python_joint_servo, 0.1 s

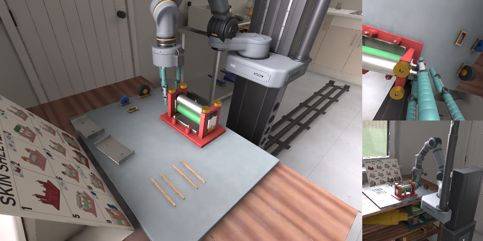R joints 36 -39 23 119 -5 44 -74, 501 -56 74, 0 6 -100, 88 -48 -3, 39. Torso joints 744. Base. Camera 914 474 467, -54 -60 -60, -76 65 3
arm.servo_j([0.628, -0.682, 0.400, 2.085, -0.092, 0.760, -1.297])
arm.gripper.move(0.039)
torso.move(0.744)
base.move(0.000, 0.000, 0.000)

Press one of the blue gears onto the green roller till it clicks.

arm.servo_j([0.618, -0.686, 0.399, 2.086, -0.088, 0.761, -1.287])
arm.gripper.move(0.029)
